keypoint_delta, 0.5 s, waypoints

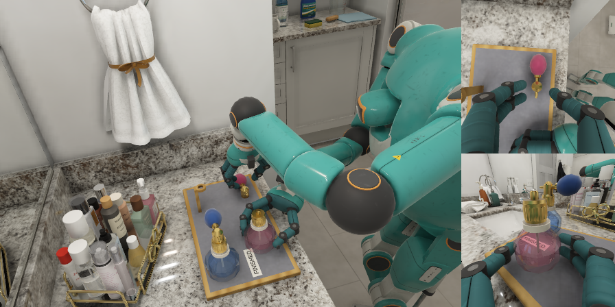R 9 592 562, -58 16 -80, -81 0 59, 66, tips 0 -43 145, 12 40 147, -12 40 147. L -18 558 724, -9 94 32, 97 0 26, 35, tips 0 26 145, 12 -26 146, -12 -26 146. Base. Camera 633, -5 55 83, 100 10 0

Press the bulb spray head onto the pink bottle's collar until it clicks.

R500500500488500509512500491t500517498i500487498m500487499 L498536503505500502496499501t500500500i500500500m500500500 B500500500
